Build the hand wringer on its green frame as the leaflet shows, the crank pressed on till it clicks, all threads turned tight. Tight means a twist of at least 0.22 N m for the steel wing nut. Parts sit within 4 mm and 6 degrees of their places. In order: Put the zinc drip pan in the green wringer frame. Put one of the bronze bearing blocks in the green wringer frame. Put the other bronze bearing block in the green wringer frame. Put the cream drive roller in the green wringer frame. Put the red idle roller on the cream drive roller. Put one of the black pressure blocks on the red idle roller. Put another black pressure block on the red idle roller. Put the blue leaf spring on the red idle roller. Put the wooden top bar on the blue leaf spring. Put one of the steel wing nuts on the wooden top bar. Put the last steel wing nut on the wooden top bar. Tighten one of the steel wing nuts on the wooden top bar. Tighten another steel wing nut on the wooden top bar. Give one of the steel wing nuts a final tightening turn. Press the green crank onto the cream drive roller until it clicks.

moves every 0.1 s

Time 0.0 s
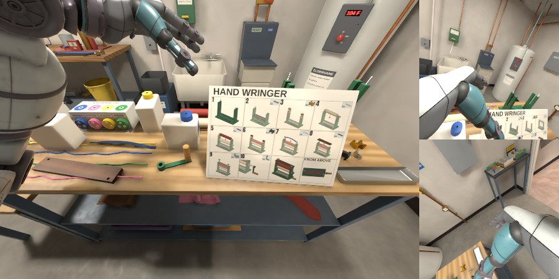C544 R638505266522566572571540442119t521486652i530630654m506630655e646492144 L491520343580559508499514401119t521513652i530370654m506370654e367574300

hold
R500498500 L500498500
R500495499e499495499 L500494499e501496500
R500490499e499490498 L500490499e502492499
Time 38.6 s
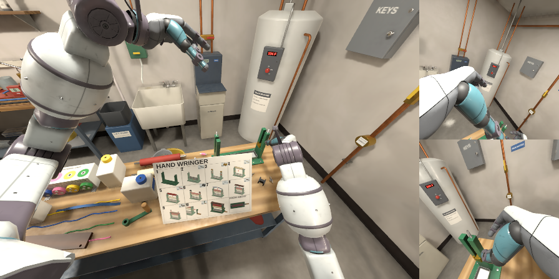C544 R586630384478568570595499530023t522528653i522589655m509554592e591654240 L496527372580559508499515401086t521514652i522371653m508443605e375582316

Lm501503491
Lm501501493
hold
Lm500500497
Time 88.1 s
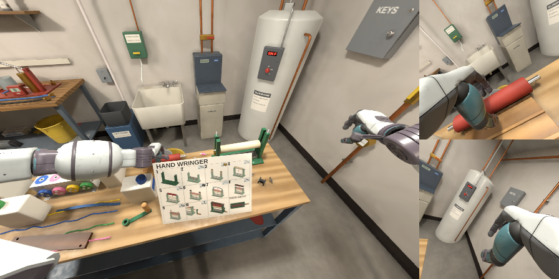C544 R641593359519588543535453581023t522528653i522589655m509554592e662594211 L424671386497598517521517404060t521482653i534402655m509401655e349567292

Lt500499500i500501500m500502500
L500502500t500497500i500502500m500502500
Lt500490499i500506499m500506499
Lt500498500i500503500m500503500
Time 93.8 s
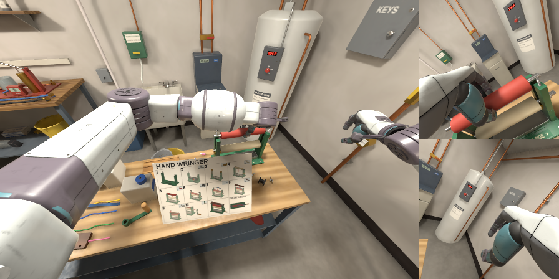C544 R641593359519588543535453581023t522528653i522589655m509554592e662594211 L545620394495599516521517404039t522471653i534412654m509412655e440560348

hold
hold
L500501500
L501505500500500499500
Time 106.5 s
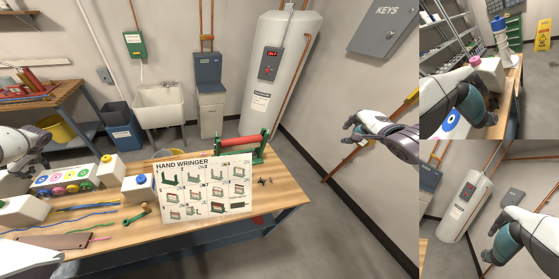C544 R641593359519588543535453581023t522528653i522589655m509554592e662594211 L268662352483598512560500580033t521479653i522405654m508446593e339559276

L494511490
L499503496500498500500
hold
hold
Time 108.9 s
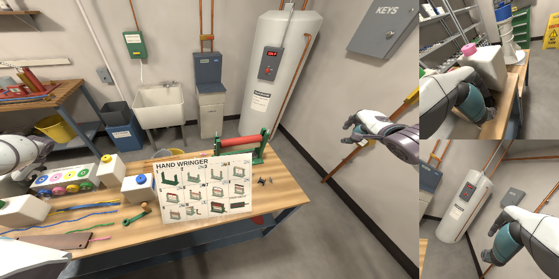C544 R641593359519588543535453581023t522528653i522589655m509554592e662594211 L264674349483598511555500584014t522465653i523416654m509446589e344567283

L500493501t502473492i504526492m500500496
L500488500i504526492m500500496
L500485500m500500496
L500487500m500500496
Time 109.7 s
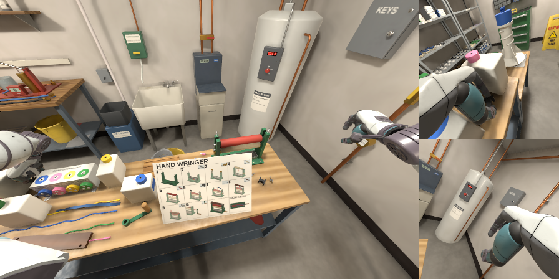C544 R641593359519588543535453581023t522528653i522589655m509554592e662594211 L264668349483598511555500584013t522465653i523417654m509446580e342563280

L503485500501503502500m500499498
L507469501501507504500
L511457501502511506500
L515454501503513507500
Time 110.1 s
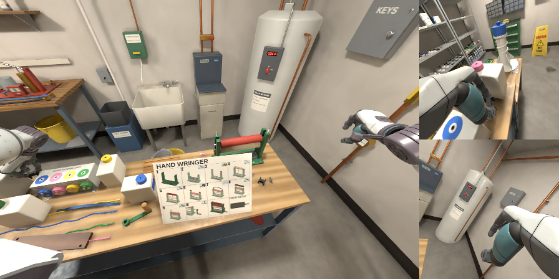C544 R641593359519588543535453581023t522528653i522589655m509554592e662594211 L268654350477596515565503576014t522465653i523417654m509445579e336555270

L520457502504514509500
L526464502504514511500
L533472504504514511500
L539477505504514510500
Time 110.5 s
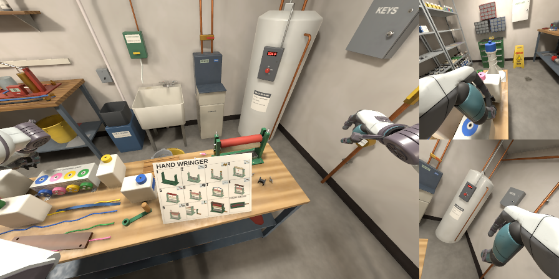C543 R641593359519588543535453581023t522528653i522589655m509554592e662594211 L279639352467591527578511561014t522465653i523417654m509445579e331547254

L545480505503515508500
L549482506501515507500
L550484507500515505500
L551487507498515502500
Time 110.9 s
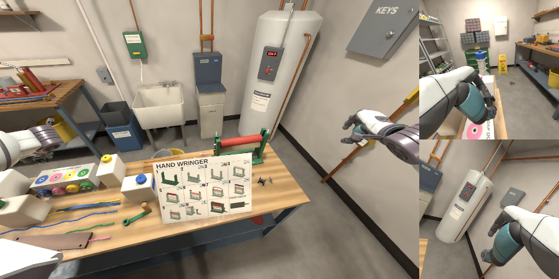C543 R641593359519588543535453581023t522528653i522589655m509554592e662594212 L300631355465587535589518543014t522465653i523417654m509445579e330543247

L550488507497515500500e498500492
L550489508497515500500
L551489509496515499500
L551490508495515497500
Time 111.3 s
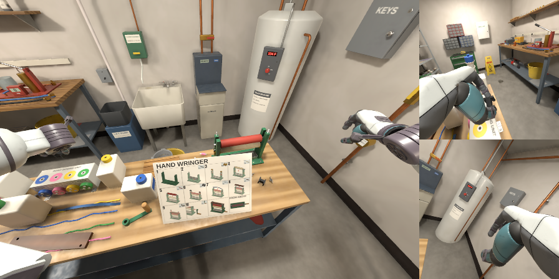C543 R641593359519588543535453581023t522528653i522589655m509554592e662594212 L323626359474589537596519521014t522465653i523417654m509445579e330543245

L550490509495516497500
L550490508494516497500
L551490508494516496500
L550491509494516496500
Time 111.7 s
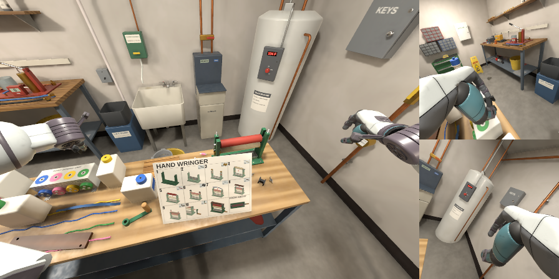C544 R641593359519588543535453581023t522528653i522589655m509554592e662594212 L345621363486593534599516496014t522465653i523417654m509445579e330542247

L550492509495516497500
L550492509495516497500
L551492509495516498500
L551491510496516498500
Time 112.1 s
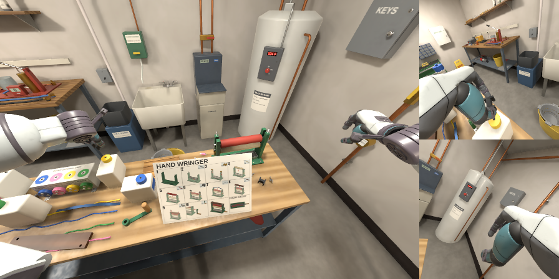C543 R641593359519588543535453581023t522528653i522589655m509554592e662594212 L368618367497596529595512472014t522465653i523417654m509445579e331544252

L550492509497516498500
L550492509497517498500
L551493509497517499500
L551493509497517499500
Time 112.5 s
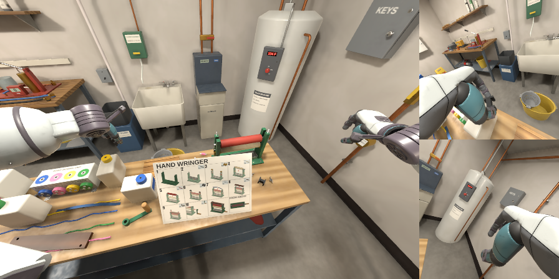C543 R641593359519588543535453581023t522528653i522589655m509554592e662594212 L390615371505597524585509449014t522465653i523417654m509445579e333547261

L551494510498517499500
L551494510498517499500e508503525
L551494509498517499500
L548493509499516499500
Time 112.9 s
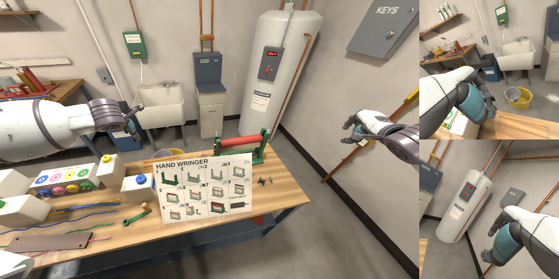C544 R641593359519588543535453581023t522528653i522589655m509554592e662594211 L413612375511598519570506429014t522465653i523417654m509445579e336549272

L529497505500510500500
L510499502
hold
L498499499500500499500
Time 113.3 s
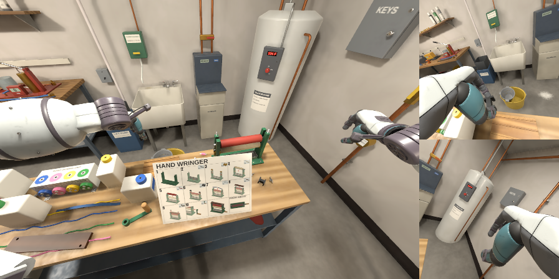C544 R641593359519588543535453581023t522528653i522589655m509554592e662594211 L418612376512598518565506425014t522465653i523417654m509445579e338550276

hold
L500500501
L504500502500501500500
L522498504500507500500
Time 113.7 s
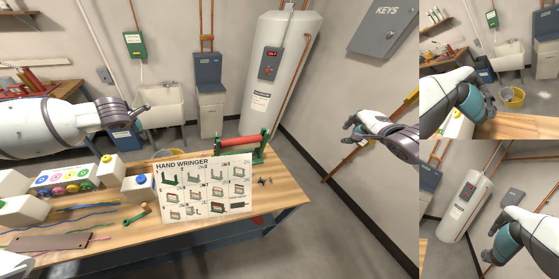C544 R641593359519588543535453581023t522528653i522589655m509554592e662594211 L419611377513598518564506423014t522465653i523417654m509445579e338550276

L541496507500514500500
L551495510500517500500
L553495510501518500500e517504530
L552495510501518500500e518502530
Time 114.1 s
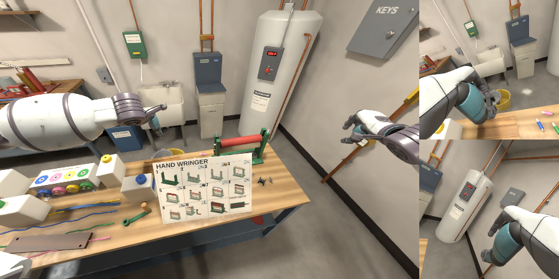C544 R641593359519588543535453581023t522528653i522589655m509554592e662594211 L441609381516598515542507410014t522465653i523417654m509445579e344552288

L551495509501518500500e518503529
L551495509502518500500e519505528
L552496509503518500500e521505528
L552496509503517500500e522504528
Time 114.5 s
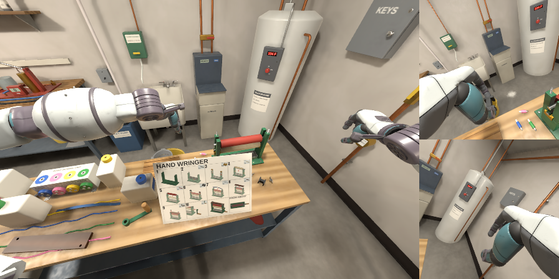C543 R641593359520588543535453581023t522528653i522589655m509554592e662594212 L464607385519597512517509402014t522465653i523417654m509445579e353554301

L552496509503518499500e522506526
L552496510504518499500t503474492m500499500e523505526
L551496510504518499500e524503525
L551497509505518499500e525503524
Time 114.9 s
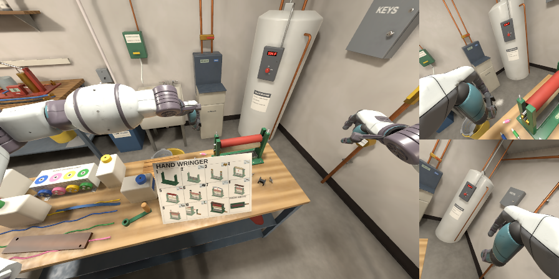C544 R641593359519588543535453581023t522528653i522589655m509554592e662594211 L487606390522597512490514402014t522465653i523417654m509444579e363556313

L551497509505518499500
L550499509505517500500
L550498509505517500500e528503522
L550500509504518499500e529500522
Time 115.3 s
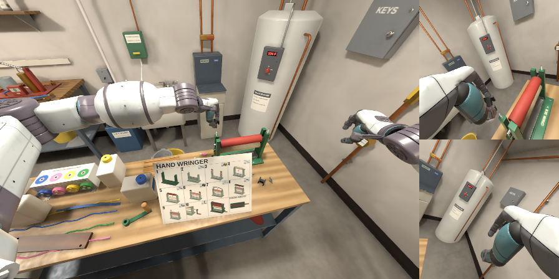C544 R641593359519588543535453581023t522528653i522589655m509554592e662594212 L509605394524596512464521409014t522465653i523417654m509444579e376557324

L550501510504518500500e532499522
L550503510502518501500e536497524
L551500510500518502500
L549502510497517503500
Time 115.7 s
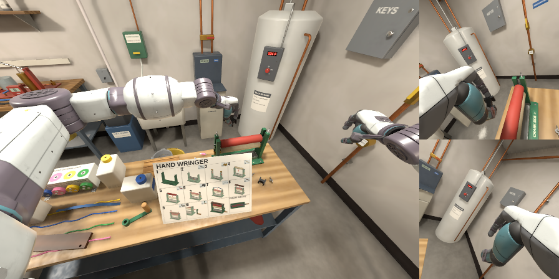C544 R641593359519588543535453581023t522528653i522589655m509554592e662594211 L531606398524597507441520422014t522465653i523417654m509444579e392555334

L549501510496517504500
L548503508494516505500
L548504507494516506500e557492520
L550507506494516505500e560497517
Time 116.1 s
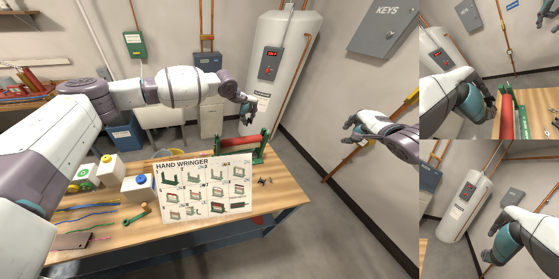C544 R641593359520588543535453581023t522528653i522589655m509554592e662594211 L552607401516598493422508438014t522465653i523417654m509444579e415551344

L551510505495516504500
L550515502496515504500
L547517501498513503500
L538517499499510501500
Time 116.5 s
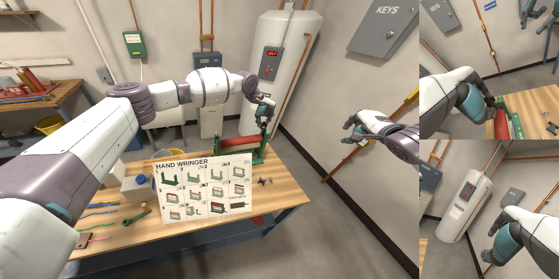C544 R641593359519588543535453581023t522528653i522589655m509554592e662594211 L572614402508598484410500456014t522465653i523417654m509444579e442556348

L526515498500507500500e533510499
L513509499500504500500e517503499
hold
hold
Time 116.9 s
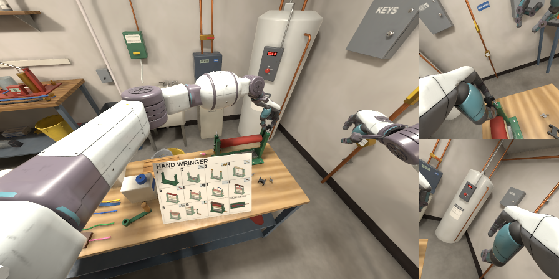C543 R641593359519588543535453581023t522528653i522589655m509554592e662594211 L577618402507598483408499461014t522465653i523417654m509444579e451559349

hold
hold
hold
L501502502500501499500
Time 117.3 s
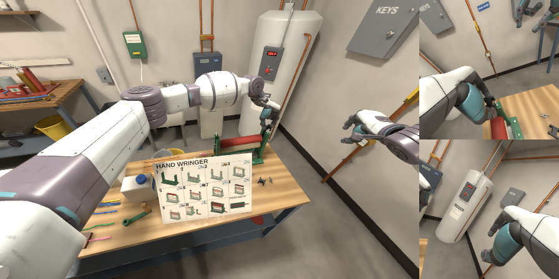C544 R641593359519588543535453581023t522528653i522589655m509554592e662594211 L577617402507598483408500461014t522465653i523417654m509444579e451559348

L501504504500502499500
hold
hold
hold
hold
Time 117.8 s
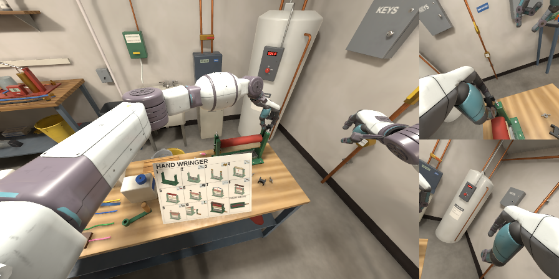C544 R641593359519588543535453581023t522528653i522589655m509554592e662594211 L578618403508598483407501462014t522465653i523417654m509444579e452560348

L499503500500499500500
L499506500
L500507499499499500500
L500506499
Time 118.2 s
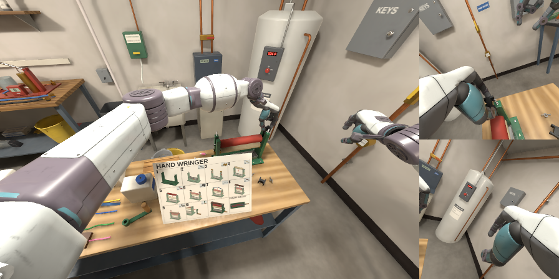C544 R641593359519588543535453581023t522528653i522589655m509554592e662594211 L578620403508598483408500461014t522465653i523417654m509444579e452561348

L500503500
hold
hold
L500500500
L500502500
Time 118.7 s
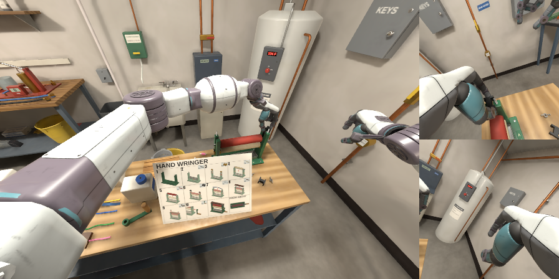C543 R641593359519588543535453581023t522528653i522589655m509554592e662594211 L578621403508598482408500461014t522465653i523417654m509444579e452562348

L500508500
L500514500
L500516500
L500515500
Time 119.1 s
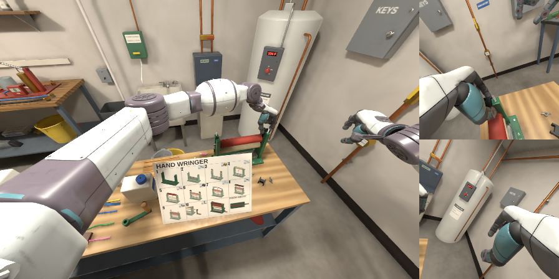C544 R641593359519588543535453581023t522528653i522589655m509554592e662594211 L577626403508598482408500461014t522465653i523417654m509444579e452565347

L500512500
L500509500
L501504500501500500500
hold
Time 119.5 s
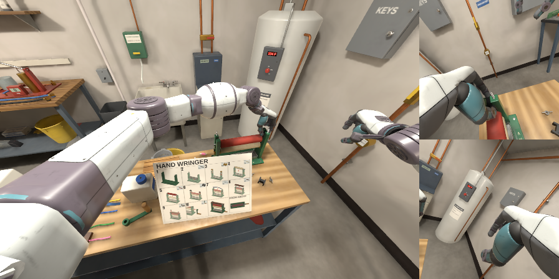C543 R641593359519588543535453581023t522528653i522589655m509554592e662594212 L578629403508598483408500461014t523465653i523417654m509444579e453567347

hold
hold
L500502500
L500501500t502480494i503520494
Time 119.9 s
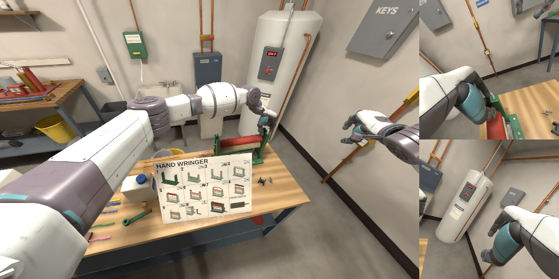C543 R641593359519588543535453581023t522528653i522589655m509554592e662594212 L578629403507598483408500461014t523465653i523417654m509444579e453566347

L500500500t501493499i501507499
Lt500501500i500499500
hold
Lt499501500
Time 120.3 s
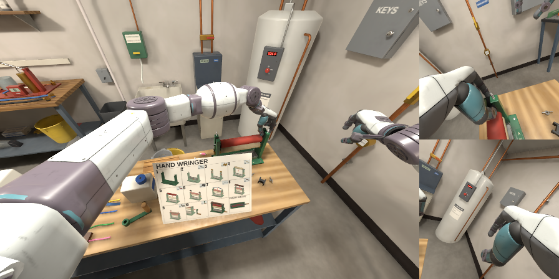C544 R641593359519588543535453581023t522528653i522589655m509554592e662594211 L577629403508598483408500461017t523466653i523414654m509444579e452566347

Lt500501500i500500499
Lt500503500i500498500
Lt500504500i500497500
Lt500505500
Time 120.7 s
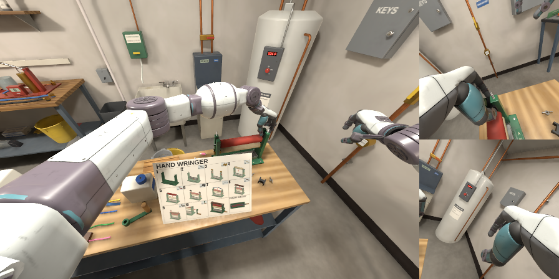C544 R641593359519588543535453581023t522528653i522589655m509554592e662594211 L577629403508598483408500461020t523468653i523412654m509444579e452566347

Li499500500
L499499500i500502500
L499491501t499502500e500492501
L499482502m500501503e500487502
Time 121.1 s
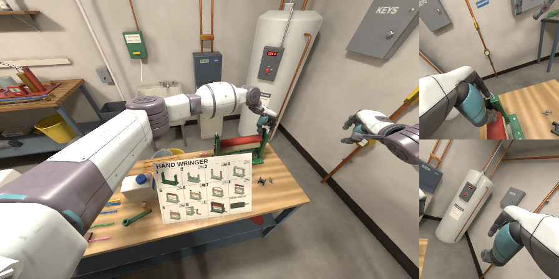C544 R641593359519588543535453581023t522528653i522589655m509554592e662594211 L577628403508598483408500461023t523472653i523413654m509444579e452565347

L499474504i500499500m500501507e499485503
L498475503i499498500m500500507e499487503
L499477503m500500508
L499480503m500500507
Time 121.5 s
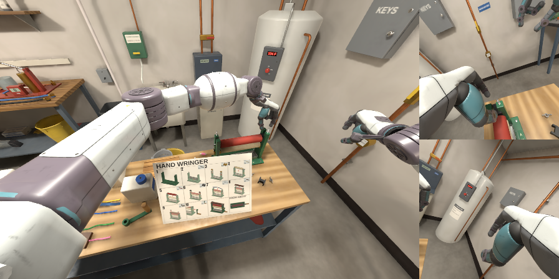C544 R641593359519588543535453581023t522528653i522589655m509554592e662594211 L577617404508598483408501461024t522473653i522412654m509445587e451559348

L499492501m500500503
Lt499501500m500500503
hold
hold
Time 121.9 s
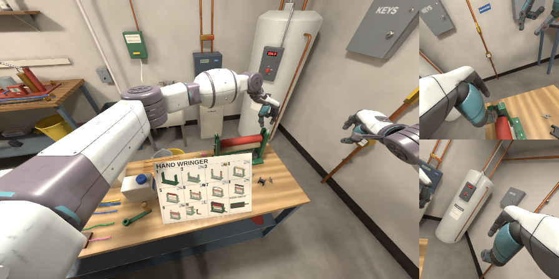C544 R641593359519588543535453581023t522528653i522589655m509554592e662594211 L577615405508598483408501461024t522473653i522411654m509446592e451558349

Lm500500501
hold
Li500499501
Lt500502501i500497501m500500502
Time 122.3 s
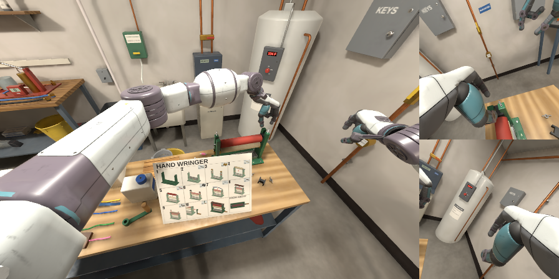C544 R641593359519588543535453581023t522528653i522589655m509554592e662594212 L577615405508598483408501461025t521473653i522411654m509446592e451558349

Lt500511502i500487502m499498516
Lt500525502i503478502m498486541
Lt500532500i508470500m497452556
Lt500527497i510474497m500430542
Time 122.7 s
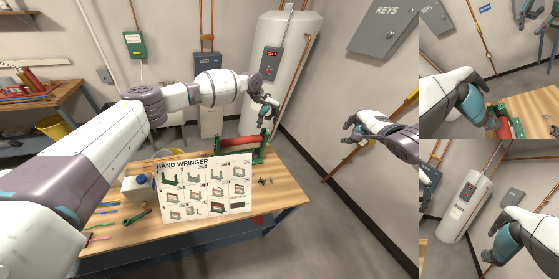C544 R641593359519588543535453581023t522528653i522589655m509554592e662594211 L577615405508598483408501461068t521497655i525387657m507431636e451558349

Lt500517497i508483497m502441519
Lt500508498m503468502
Lm502489499
Lm501496500
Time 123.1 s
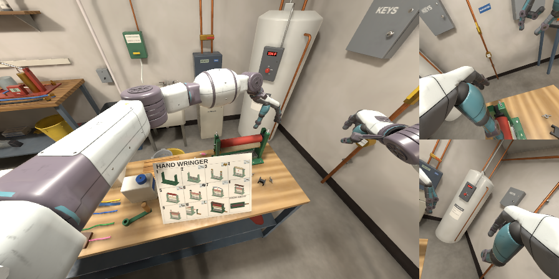C544 R641593359519588543535453581023t522528653i522589655m509554592e662594211 L577615405508598483408501461119t521513652i533371654m509371654e451558349

Lt500498500i501501500m500501500
L490499501501498500500t500495501i501507501m500505500
L475497503502496500500t500492501i500510501m500509500
L460495505505493498500t500490501i500511500m500510500e452493499
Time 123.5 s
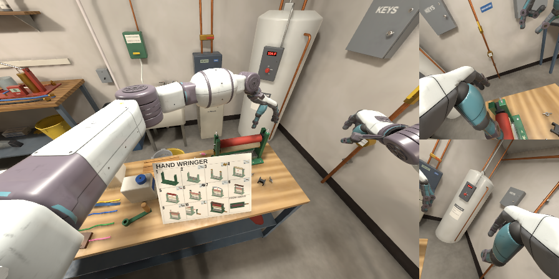C544 R641594359519588543535453581023t522528653i522589655m509554592e661594211 L571614405508599485409501458112t521509653i534377655m509375654e445558349

L450494504508491496500t500489500i500510500m500511500e437491496
L446494504510490494500t500489500i500510500m500511500e432493491
L448496503512490493500t500489500i500510500m500511500
L452495503513491492500t500489500i500511500m500511500
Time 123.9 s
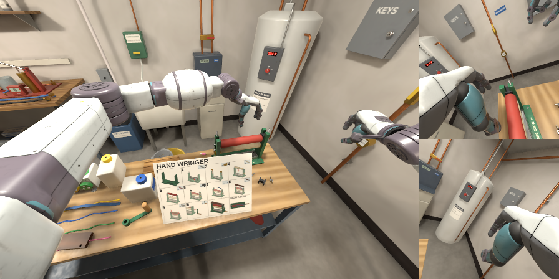C544 R641593359519588543535453581023t522528653i522589655m509554592e662594211 L550611408517599502417516447084t521495653i534391655m509389654e417555345

L455498502514492492500t500489500i500511500m500511500
L453498502514491493500t500489500i500511500m500511500
L450498502513490494500t500490500i500511500m500511500
L447498503509490495500t500491500i500511500m500511500e453518472
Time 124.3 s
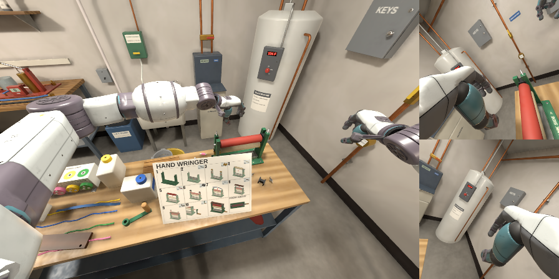C544 R641594359519588543535453581023t522528653i522589655m509554592e662594211 L530610409525593526427536441057t521481653i534405655m509403654e393562334

L446499504506489498500t500491500i500511500m500511500e459512474
L447499505503489500500t500491500i500505500m500511500e463506475
L448503504499489501500t500491500i500505500m500505500e467502476
L447502504498489501500t500502500i500501500m501500500e469497476
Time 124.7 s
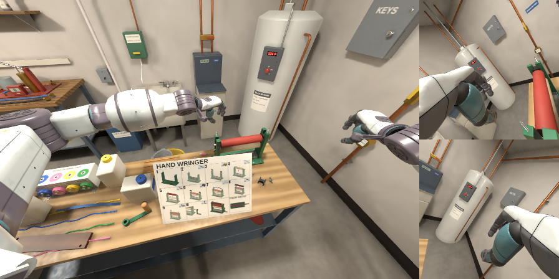C544 R641593359519588543535453581023t522528653i522589655m509554592e662594211 L506609410522591534438540432035t521471653i534414655m509416654e376565323

L446503503498489501500t500495499i500506499m500503499e470496476
L446503502498490501500t500499500i500502500m500502500e471496476
L446503502498490501500t500496500e473495476
L447502502498489501500t500497500i500501500m500501500e475494475
